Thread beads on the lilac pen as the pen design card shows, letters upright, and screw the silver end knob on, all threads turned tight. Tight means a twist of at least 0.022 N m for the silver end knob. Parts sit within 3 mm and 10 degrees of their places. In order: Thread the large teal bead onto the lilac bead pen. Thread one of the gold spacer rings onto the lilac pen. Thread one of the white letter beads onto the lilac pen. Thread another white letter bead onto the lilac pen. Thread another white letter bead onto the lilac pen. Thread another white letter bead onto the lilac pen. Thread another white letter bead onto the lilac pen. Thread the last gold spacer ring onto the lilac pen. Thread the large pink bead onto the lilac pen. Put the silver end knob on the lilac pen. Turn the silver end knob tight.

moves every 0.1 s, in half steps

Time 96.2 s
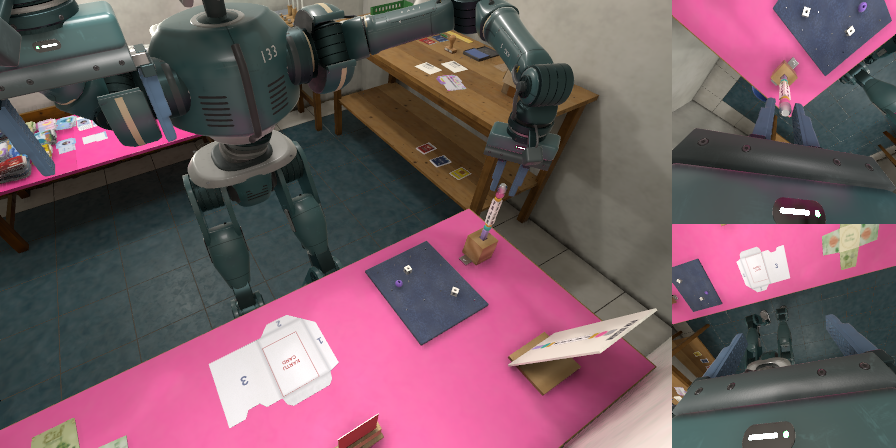C546 R441561329500600500412500453110e376530359 L581628387500600500410500544025e570567461

hold
hold
L500500500500500500496
hold
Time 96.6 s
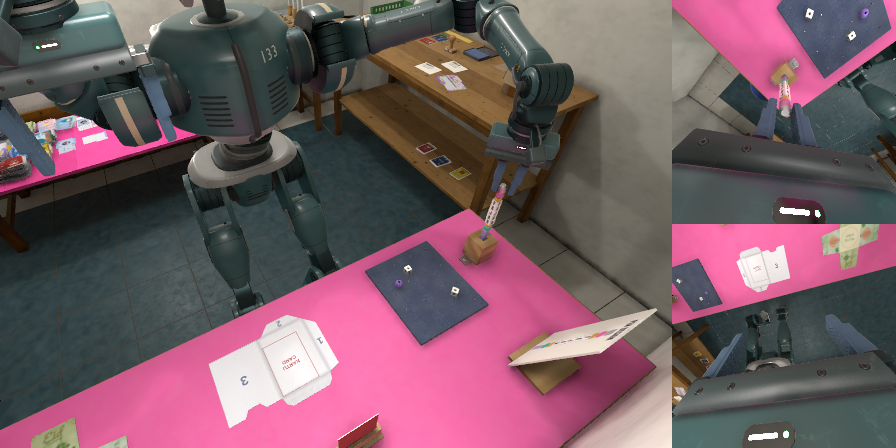C546 R441561329500600500412500453110e376530359 L581628387500600500409500542021e570566461

L500500500500500500496
hold
L500502500500500500496
hold
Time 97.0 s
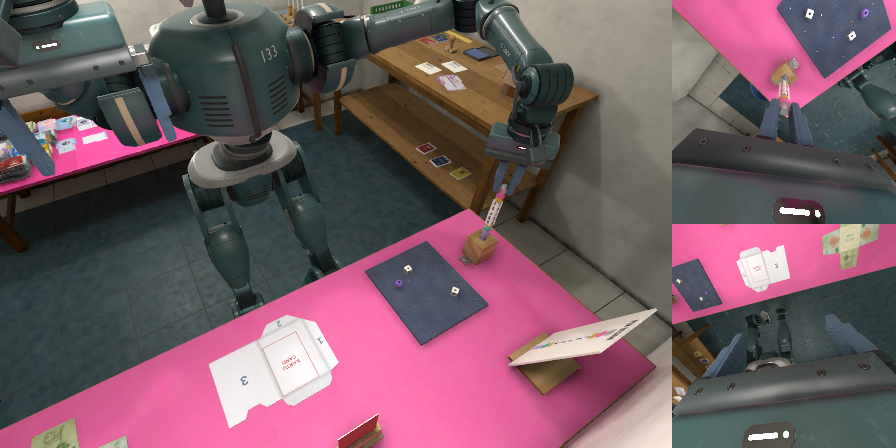C546 R441561329500600500412500453110e376530359 L581628387500600500409500542015e570566461

L500500500500506500500
L500500500500528500496
L500502500500554500500
L500502500500582500500
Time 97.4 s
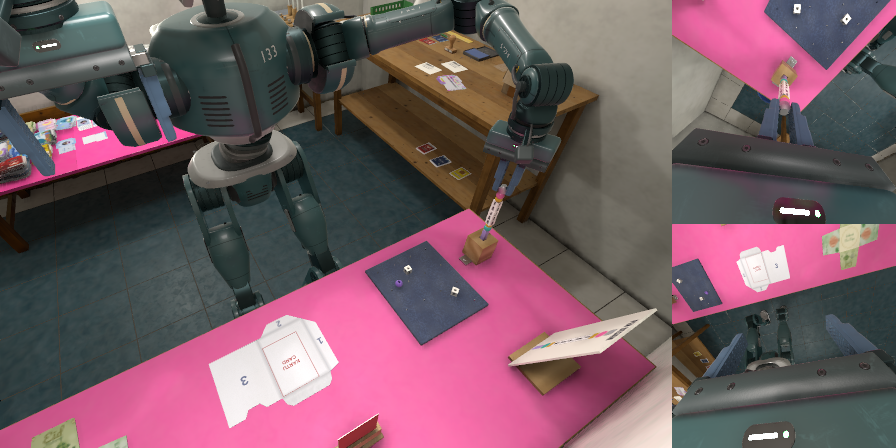C546 R441561329500600500412500453110e376530359 L581628387500600500424500566015e570567461

L500500500500600500500
L500500500500608500500
L500502500500608500500e500500500
L500502500500608500500
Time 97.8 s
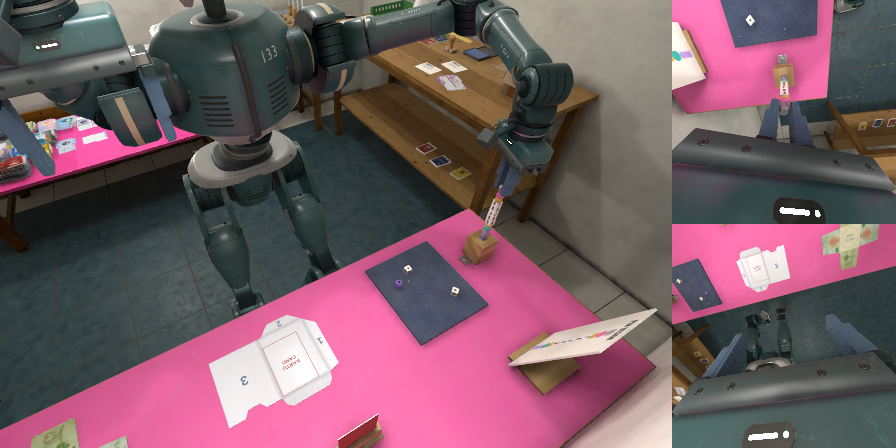C546 R441561329500600500412500453110e376530359 L581628387500600500494500600015e571568462

L500500500500610500500
L500500500500610500500
L500500500502610499500
L500500500502610499500e500502500
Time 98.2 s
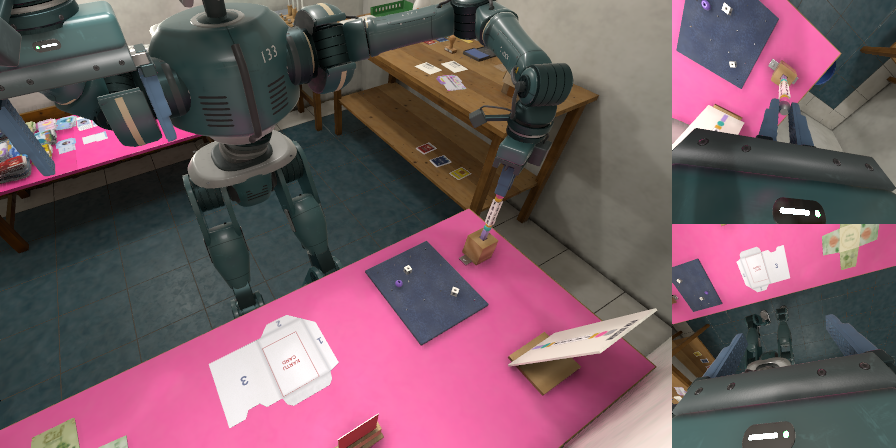C546 R441561329500600500412500453110e376530359 L581628387500600500569500572015e571570462

L500500500500610500500
L500500500500610500500
L500500500500610500500
L500500500500610500500e500498500
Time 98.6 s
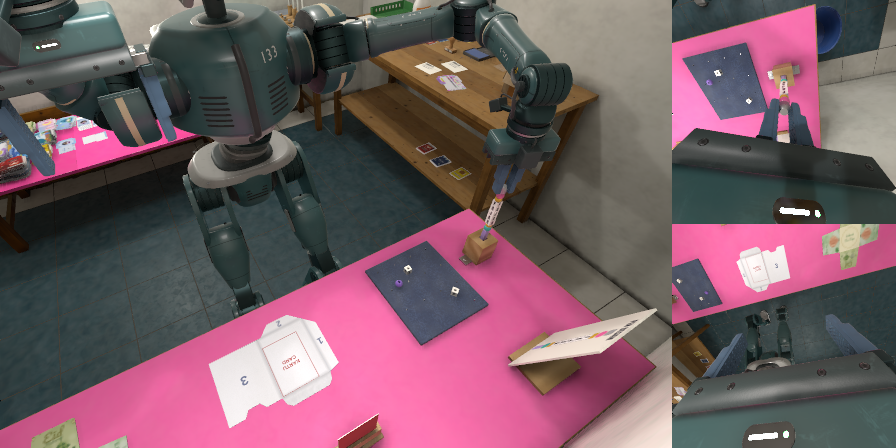C546 R441561329500600500412500453110e376530359 L581628387500600500600500498015e571571462

L500500500500608500500
L500500500502610499500
L500500500502610499500
L500500500501610502500
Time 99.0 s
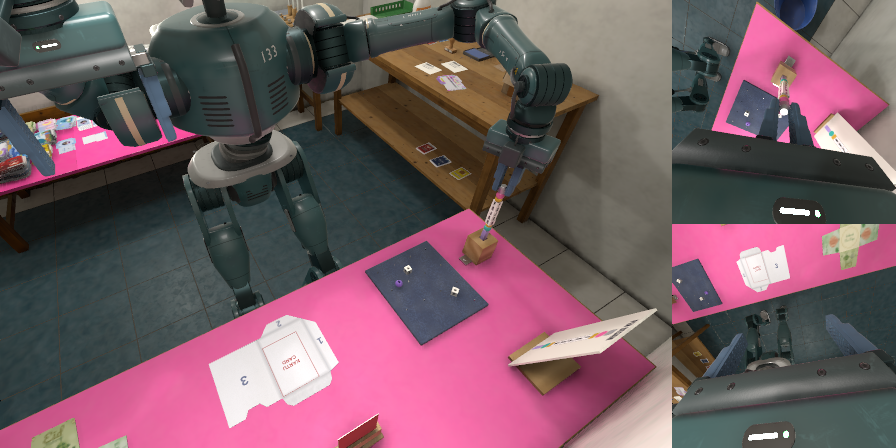C546 R441561329500600500412500453110e376530359 L581628387500600500567500426015e571572462

L500500500501608502500e500500500
L500500500500610500500
L500500500500612500500
L500500500500608500500
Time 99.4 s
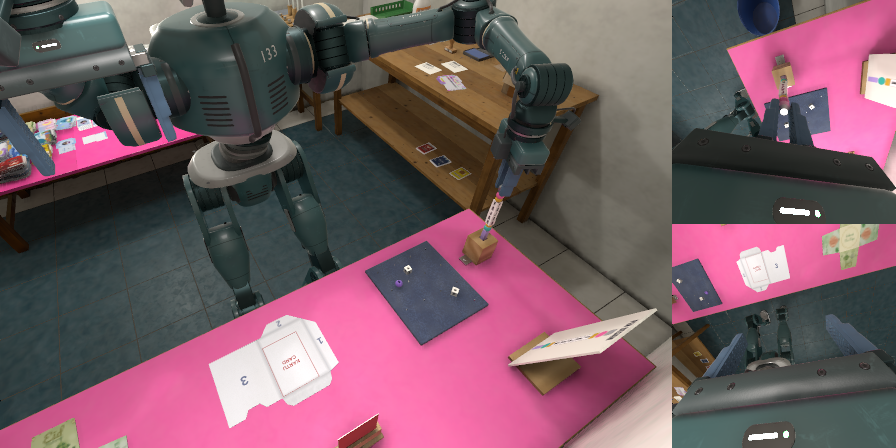C546 R441561329500600500412500453110e376530359 L581628387500600500502500400015e572572462

L500500500500608500500e500500500
L500500500502610499500
L500500500502608499500
L500500500500594500500
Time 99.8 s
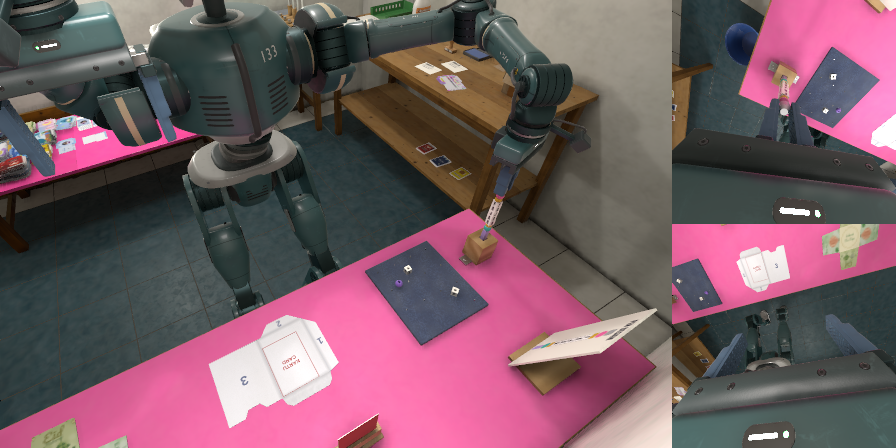C546 R441561328500600500412500453110e376530359 L581628387500600500423500436015e572573462

L500500500500570500500
L500500500500540500500
L500500500
hold
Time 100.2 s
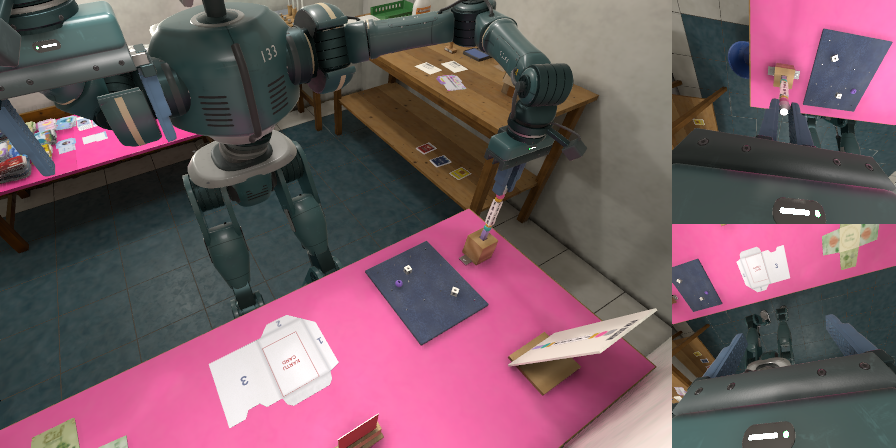C546 R441561328500600500412500453110e376530359 L581628387500600500410500457015e572574462

hold
L500500500500500500510
hold
hold
hold
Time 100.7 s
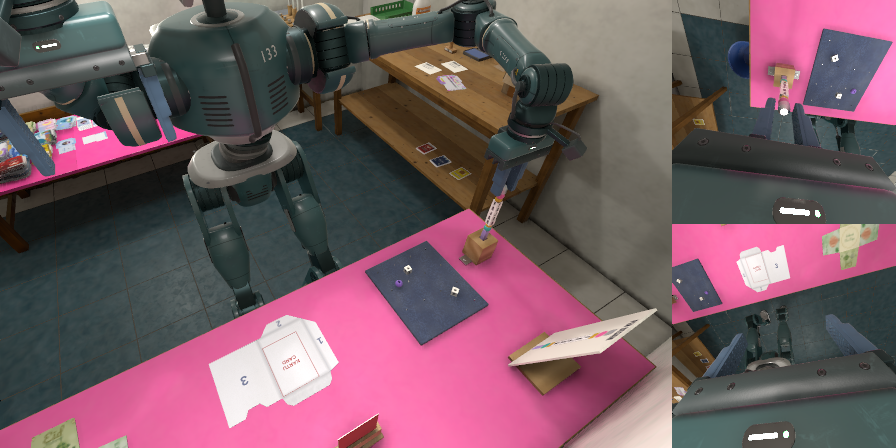C546 R441561329500600500412500453110e376530359 L581628387500600500409500458025e572574462

L500500500500484500500
L500500500500458500500e499492498
L500500500500430500500
L500500500500408500500
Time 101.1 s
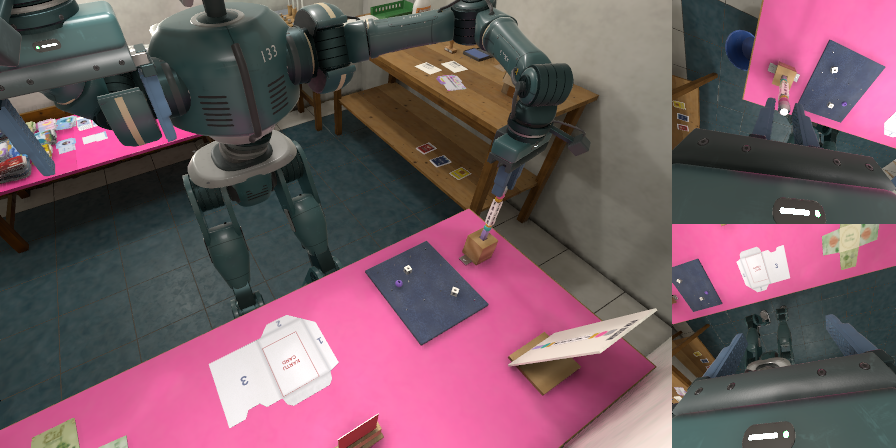C546 R441561329500600500412500453110e376530359 L581628387500600500426500433025e572573462

L500500500500396500500
L500500500500392500500e498494501
L500500500500390500500
L500500500500390500500
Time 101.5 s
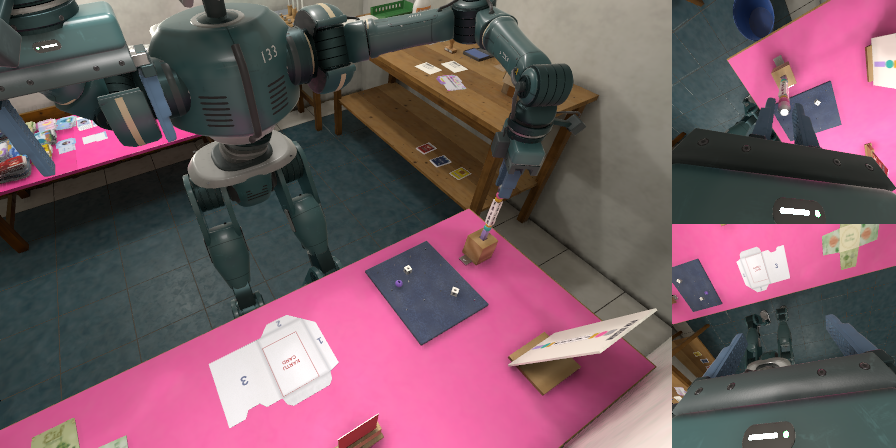C546 R441561328500600500412500453110e376530359 L581628387500600500496500400025e571572462

L500500500500390500500
L500500500500390500500e498492501
L500500500499390498500
L500500500499390498500
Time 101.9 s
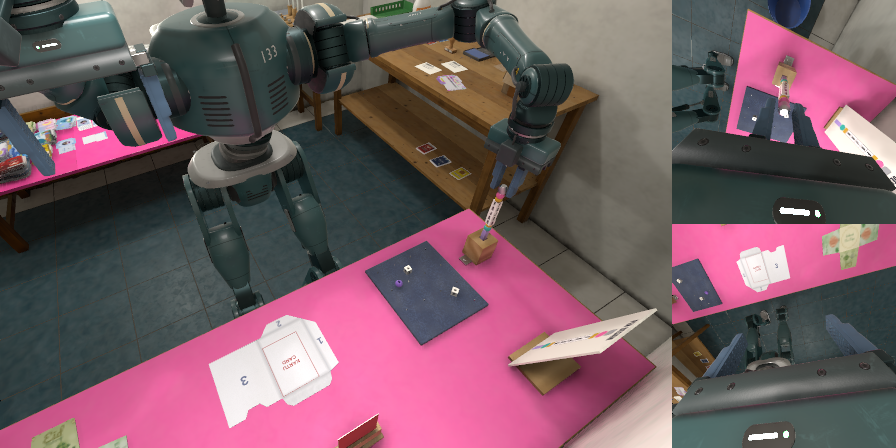C546 R441561329500600500412500453110e376530359 L581628387500600500570500429025e571571462

L500500500500390500500
L500500500500390500500e498494501
L500500500500392500500
L500500500500390500500
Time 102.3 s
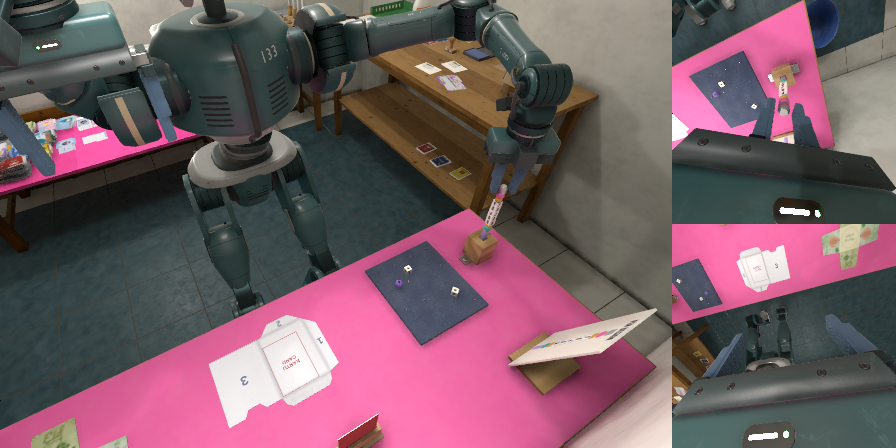C546 R441561328500600500412500453110e376530359 L581628387500600500600500492025e571571462

L500500500500390500500e498494501
L500500500499390498500
L500500500499390498500
L500500500500390500500e497490500
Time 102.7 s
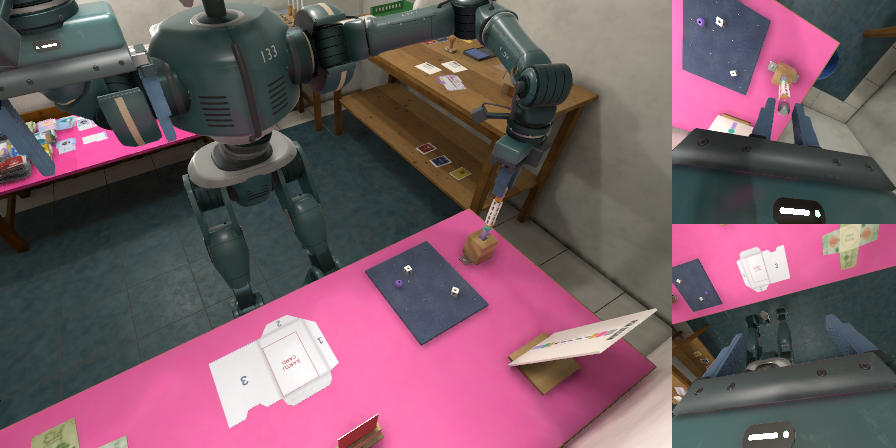C546 R441561329500600500412500453110e376530359 L581628387500600500566500575025e571570462

L500500500500390500500
L500498500500390500500
L500500500500390500500
L500500500500390500500
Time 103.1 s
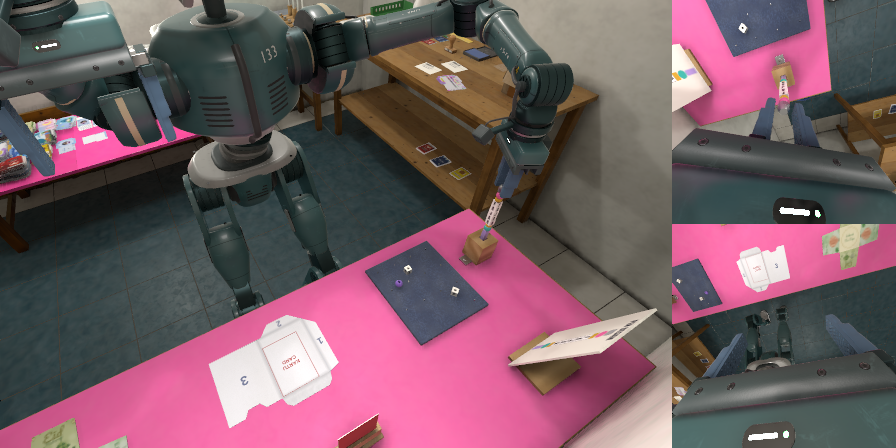C546 R441561329500600500412500453110e376530359 L581628387500600500490500600025e571569461

L500502500500390500500e497488502
L500500500499390498500
L500498500499402498500
L500500500500420500500
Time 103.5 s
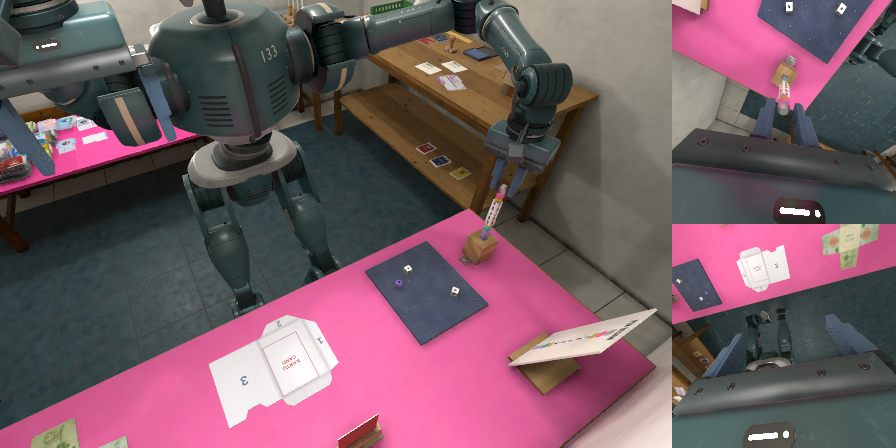C546 R441561329500600500412500453110e376530359 L581628387500600500423500563025e570567461

L500500500500444500500
L500500500500474500500
hold
hold
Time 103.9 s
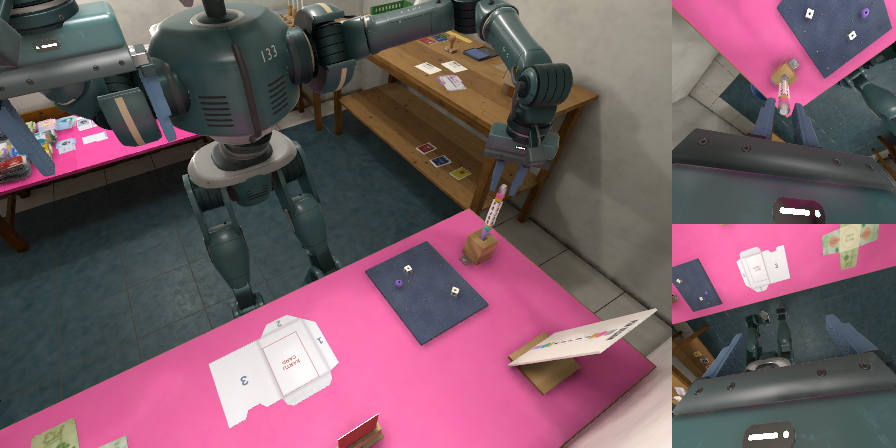C546 R441561329500600500412500453110e376530359 L581628387500600500409500542025e570567461

L500500500500500500496
hold
L500500500500500500496
hold
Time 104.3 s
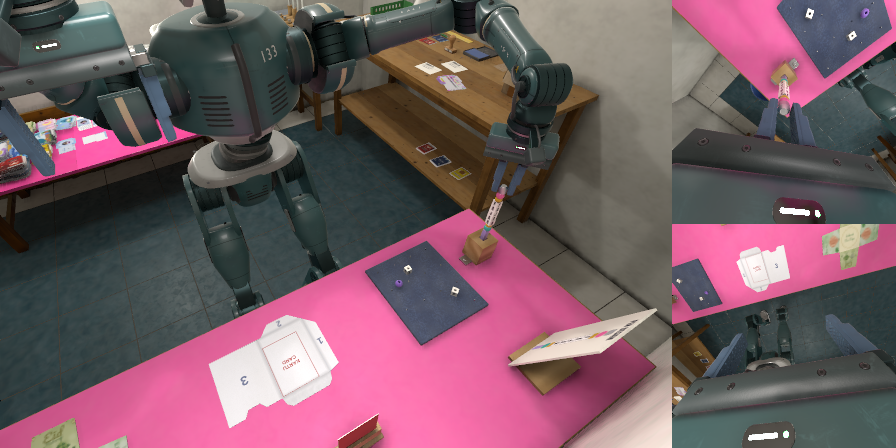C546 R441561329500600500412500453110e376530359 L581628387500600500409500542018e570567461

L500500500500500500496
hold
L500500500500500500496
hold
L500500500500504500500
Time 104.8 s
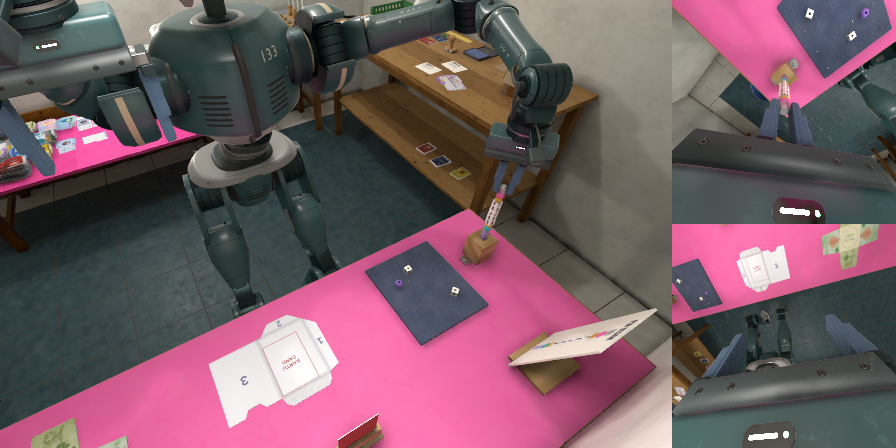C546 R441561329500600500412500453110e376530359 L581628387500600500409500542015e570567461

L500500500500528500500
L500500500500556500500
L500500500500582500500
L500500500501600502500e500500500
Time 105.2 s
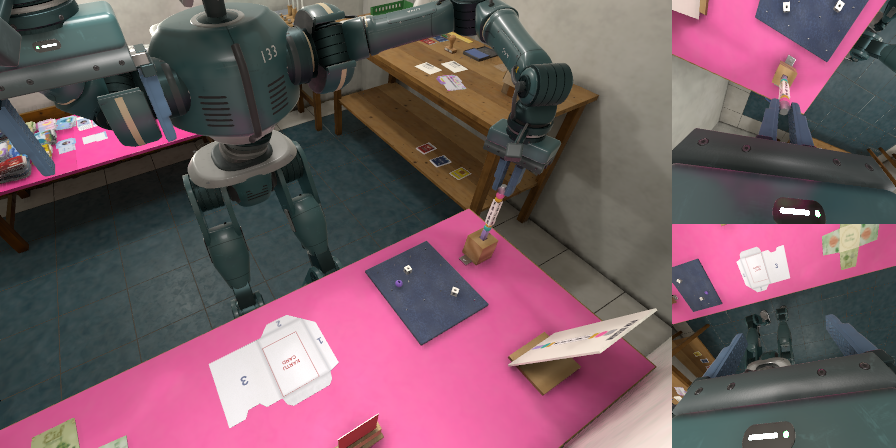C546 R441561329500600500412500453110e376530359 L581628387500600500438500579015e570568462

L500500500501608502500
L500500500500608500500
L500500500500610500500
L500500500500610500500
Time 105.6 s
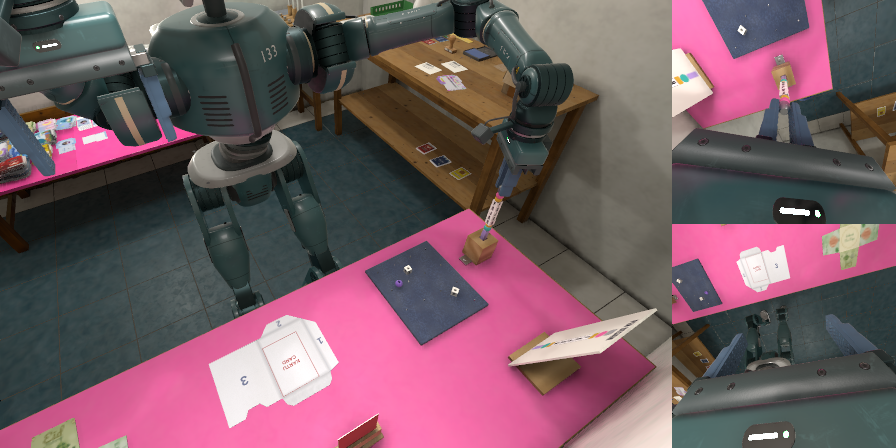C546 R441561329500600500412500453110e376530359 L581628387500600500515500599015e571569461

L500500500500610500500e500500500
L498500501500610500500
L500500500500610500500
L500500500500610500500
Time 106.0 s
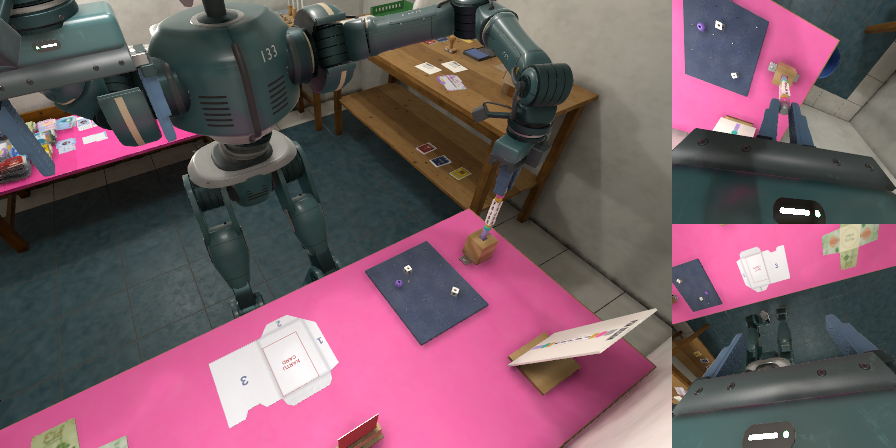C546 R441561328500600500412500453110e376530359 L581628387500600500576500565015e571570462

L500500500500610500500
L500500500500610500500e500500500
L500500500502610499500
L500500500502610499500
